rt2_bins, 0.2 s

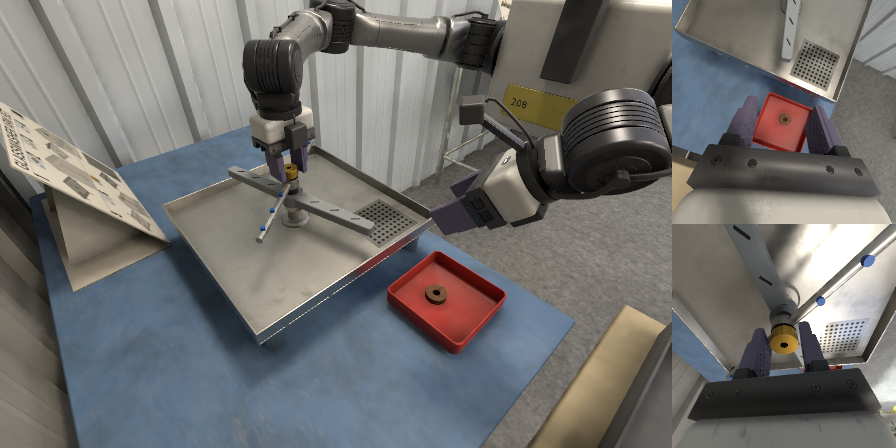R 631 -207 193, 0 0 -100, -100 -5 0, 37. L 553 87 232, 18 -68 -71, -97 -26 0, 60. Camera 895 267 506, -47 -60 -64, -77 63 -3

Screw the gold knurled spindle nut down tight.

0 128 128 128 128 128 213 155 128 128 128 128 128 128 91
